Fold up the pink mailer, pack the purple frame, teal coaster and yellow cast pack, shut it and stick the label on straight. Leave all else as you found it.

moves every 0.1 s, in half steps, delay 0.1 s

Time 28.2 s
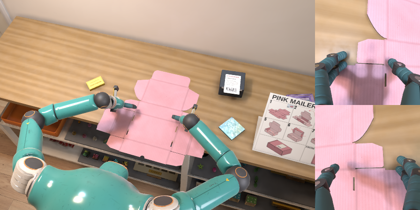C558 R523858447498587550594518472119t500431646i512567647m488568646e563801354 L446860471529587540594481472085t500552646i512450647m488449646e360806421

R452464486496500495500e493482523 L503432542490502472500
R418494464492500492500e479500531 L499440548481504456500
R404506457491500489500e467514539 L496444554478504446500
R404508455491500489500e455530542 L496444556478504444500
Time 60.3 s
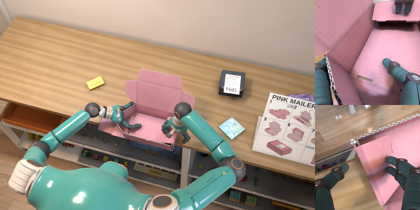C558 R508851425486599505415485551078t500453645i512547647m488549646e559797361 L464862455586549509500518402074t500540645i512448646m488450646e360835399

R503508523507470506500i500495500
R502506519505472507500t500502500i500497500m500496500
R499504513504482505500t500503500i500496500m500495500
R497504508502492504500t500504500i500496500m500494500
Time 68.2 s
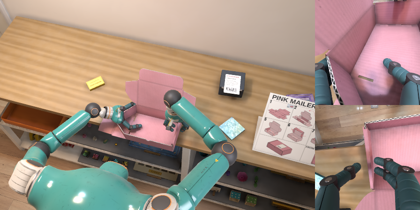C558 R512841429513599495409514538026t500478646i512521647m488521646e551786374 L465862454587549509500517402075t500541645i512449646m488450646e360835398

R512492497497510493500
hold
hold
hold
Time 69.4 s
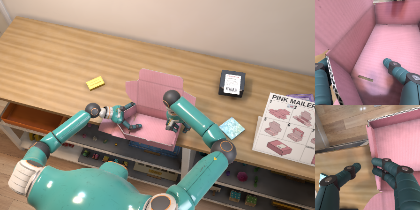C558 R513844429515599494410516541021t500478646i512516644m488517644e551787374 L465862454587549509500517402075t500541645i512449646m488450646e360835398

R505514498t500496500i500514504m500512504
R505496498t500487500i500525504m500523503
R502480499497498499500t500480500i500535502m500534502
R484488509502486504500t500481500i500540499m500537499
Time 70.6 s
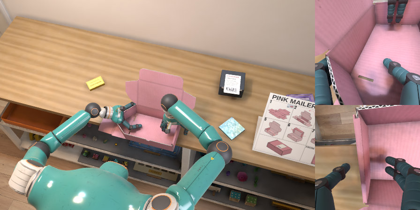C558 R509856433512599496405513529073t500455646i512544647m488545647e547793375 L465862454587549509500518402075t500542645i512449646m488450646e360835398

R499536503 L493520499
R498532501 L491506504
R501526502 L484490507
R502524499 L460472504
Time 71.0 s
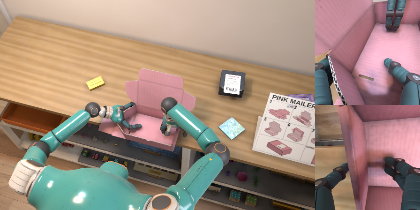C558 R508860433511599497405511528070t500454646i512542646m488542646e546796375 L463861455586551508499518402080t500547646i512450646m488450646e359834399

Ri500503501m500503501 L438460503501502502500i500503500m500503500
Ri500504501 L427464504495504509500
Ri500505501m500504501 L430470509490504517500
Ri500506501m500505501 L441486519481508532500
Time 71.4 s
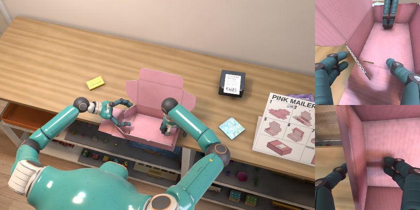C558 R508861433510599498405510528070t500454646i512541646m488542646e547796375 L448853455582557505496515401079t500548646i512452646m488452646e348828400

L453502527473510543500
Ri500507502m500506502 L459508531470510546500
Rm500506502 L462508528472510545500
Ri500508502m500507502 L477504517484506529500
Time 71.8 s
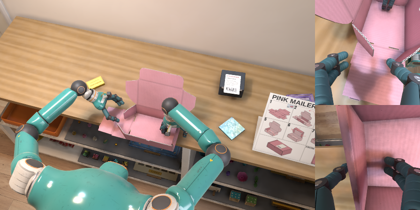C558 R508860433510600498405510528070t500454646i512542646m488542646e547796375 L437854460559580486488491401079t500548646i512453646m488452646e354814414

L492502508494502511500
Ri500508501m500507501 L499504503499500503500
Ri500508501m500507501
Ri500509501m500508501 L499502498t500497499i500505500m500505500
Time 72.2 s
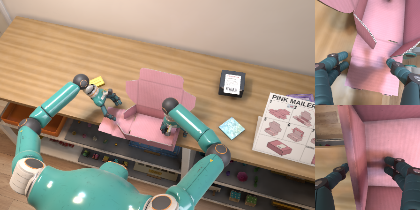C558 R508860433509600498405510528071t500454646i512542647m488543647e547796374 L436854461555582483487488401079t500548646i512453646m488452646e355813415

L483504472t500496499i500506500
Ri500510501 L469506444t500497500m500505500
Rm500509501 L462506429t500497500m500504500e429506459
L467508429i500502500m500502500e437502460
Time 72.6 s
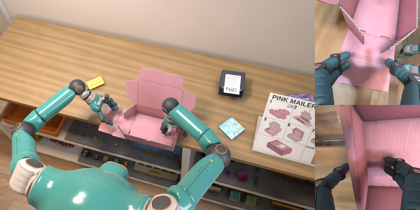C558 R509860433509600498405510528071t500454646i512543647m488543647e547796374 L430855450555582484488489401070t500545645i512458646m488457646e344814409

Ri500511501 L493512440t500492500i500506500m500505500
L523512457497500499500t500498500i500502500m500502500
Ri500511500m500509500 L536512493494494501500i500500501m500500501
Rm500509500 L539512529490488502500m500499500
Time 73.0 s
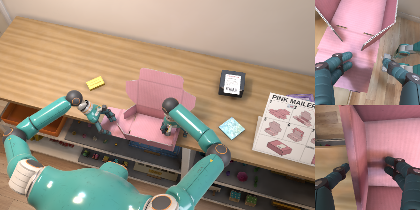C558 R509860433509600498405510528072t500454646i512543647m488544647e547796374 L434857442555582484491486401064t500541645i512460647m488460647e342816406

Ri500511500m500509500 L545508537i500498500m500499500
L551504528500502500500
R500522500 L556498517512516497500
Rm500509501 L557494510520526496500
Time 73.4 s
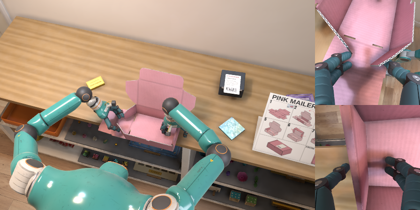C558 R509860433509600497405510528072t500454646i512544646m488544646e547796374 L444858447555582483487488401065t500541645i512459646m488459647e353817412

Ri500511501 L555496500515522495500
L555498491510514498500
L556498488505508498500t500501500
L556498488504506498500
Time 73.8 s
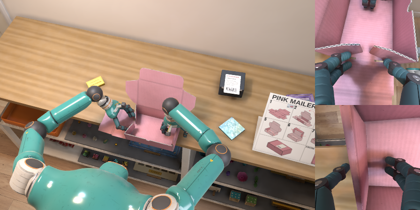C558 R509860433510600497405510528072t500454646i512544647m488544646e547796374 L457857445555582483474498403065t500542645i512459646m488459647e362818415

Ri500512501 L555500487504506498500t500501501
Rm500510501 L551500486504506498500
L531500495
Ri500512500 L509502500
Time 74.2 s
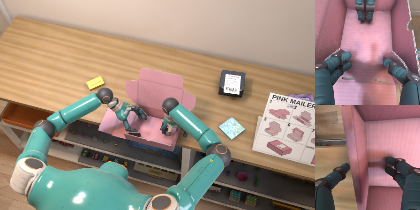C558 R509860433509600497405510528073t500454646i512544647m488545647e547796374 L465856442555582483471500404066t500542646i512459646m488459647e369818416

Lt500501500i500500501
Rm500509500
hold
hold
hold
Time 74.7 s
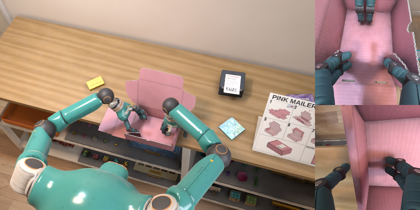C558 R509860433509600498405510528073t500454646i512544647m488545647e547796374 L465856442555582483471500404066t500542646i512459647m488459647e369818416

L455496496500498496500t500497500i500504500m500504500
L409488488502496490500t500495499i500505499m500505500
L392486482504496489500i500505499m500505500
L393486481504496489500t500496499i500504499
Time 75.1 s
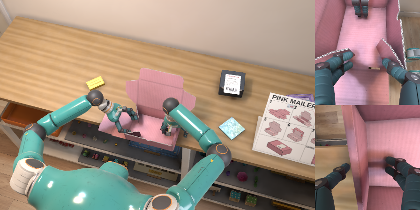C558 R509860433509600497405510528073t500454646i512544646m488545646e547796374 L449854439560579487474504404057t500537645i512464647m488463647e352819410

L395488485501496488500t500485497i500512498m500512498
L394494488501496488500t500477494i500518496m500518496
Rm500508501 L396512491504492483500t500502501i500499501m500499500
L399532499504490479500m500493502
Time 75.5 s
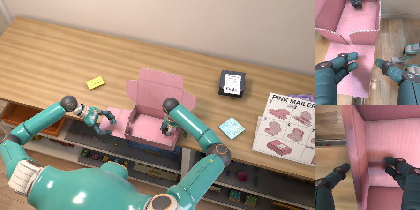C558 R509860433509600497405510528073t500454646i512544646m488545646e547796374 L427853436568573492479509403029t500522642i512476644m488476644e329817394

L401550504502488475500m500490502
L407562508501486473500
L431572506503488477500i500498500
L460574503502492486500
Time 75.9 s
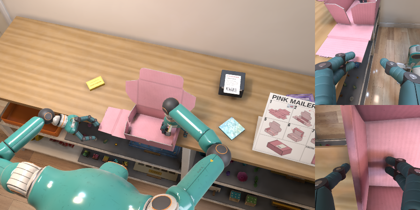C558 R509860433510600498405510528073t500454646i512544646m488545646e547796374 L408864436581558500490514402052t500535645i512466647m488466646e321823375

L497566497501496493500
L528546494
L538512492
L535480491e497492508
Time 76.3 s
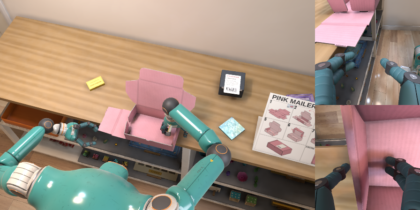C558 R509860433509600498405510528073t500454646i512544646m488545646e547796374 L411873435583555502492515401053t500535645i512466647m488466646e324829371

L525452493502496499500e485480505
L520438496504494498500
L524434496504494498500
L531436497504494498500
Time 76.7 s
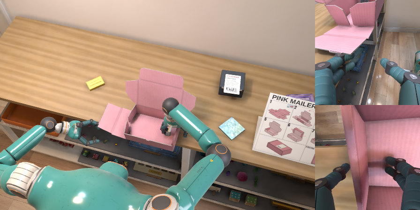C558 R509860433510600498405510528073t500454646i512544646m488544646e547796374 L416861433583555506496517402053t500535645i512465647m488466646e321824372

L540442497505494498500
L549448496505494498500
Rm500508501 L555452496504494498500
L559460494504494498500
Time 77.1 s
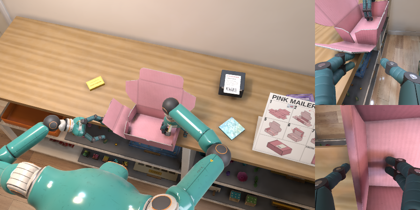C558 R509860433510600498405510528073t500454646i512544646m488544646e547796374 L428848432583554514502522402052t500535645i512466647m488466646e321822377

L562466492503494497500
L562472492504498498500
L554474498506516504500
L540476506506536508500
